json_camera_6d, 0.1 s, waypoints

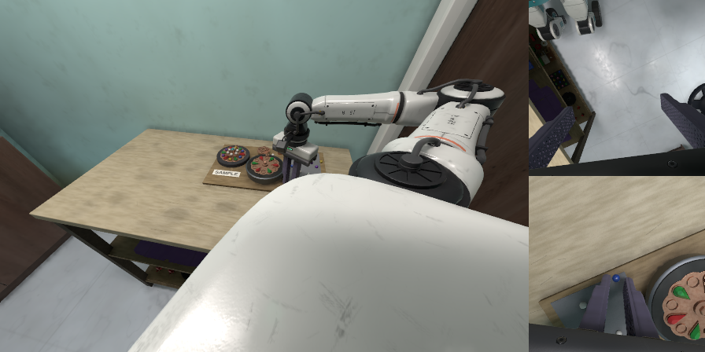R 89 22 615, 0 73 69, -75 -45 48, 20. L -453 145 -115, 0 73 68, -49 60 -64, 128. Base. Head -61 43. Camera 483, 0 -73 -68
{"right": {"position": [0.089, 0.022, 0.615], "rotation": [-0.660, 0.515, -0.547, -0.751, -0.453, 0.481], "gripper": 0.020}, "left": {"position": [-0.453, 0.145, -0.115], "rotation": [0.874, 0.331, -0.356, -0.486, 0.595, -0.640], "gripper": 0.128}, "base": [0.000, 0.000, 0.000], "head": [-1.063, 0.749]}

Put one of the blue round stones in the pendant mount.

{"right": {"position": [0.089, 0.028, 0.621], "rotation": [-0.660, 0.514, -0.547, -0.751, -0.452, 0.482], "gripper": 0.020}, "left": {"position": [-0.453, 0.145, -0.115], "rotation": [0.874, 0.331, -0.356, -0.486, 0.595, -0.640], "gripper": 0.128}, "base": [0.000, 0.000, 0.000], "head": [-1.058, 0.748]}
